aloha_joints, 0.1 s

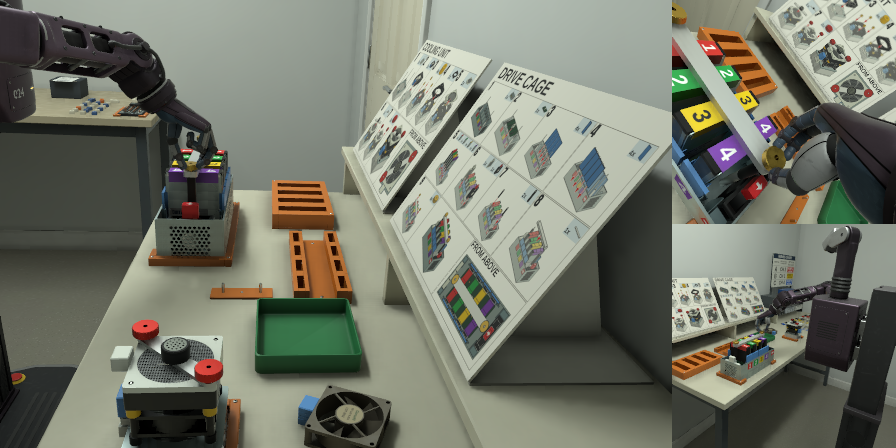R joints 113 66 -118 128 64 -53 53, 456 -188 177, 0 0 -100, 95 32 0, 16, tips 9 25 104, 20 55 105, 4 52 103, -8 36 47, -18 35 43. Torso joints 648. Base. Camera 586 -1164 458, 12 92 -37, 99 -11 6
[1.969, 1.149, -2.060, 2.230, 1.109, -0.930, 0.923, 0.19, 0.009, 0.025, 0.104, 0.020, 0.055, 0.105, 0.004, 0.052, 0.103, -0.008, 0.036, 0.047, -0.018, 0.035, 0.043, 0.648, 0.000, 0.000, 0.000]

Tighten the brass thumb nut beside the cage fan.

[1.951, 1.113, -2.036, 2.268, 1.021, -1.051, 1.165, 0.01, 0.018, 0.049, 0.095, 0.018, 0.042, 0.101, 0.005, 0.043, 0.101, -0.008, 0.035, 0.048, -0.018, 0.035, 0.043, 0.648, 0.000, 0.000, 0.000]
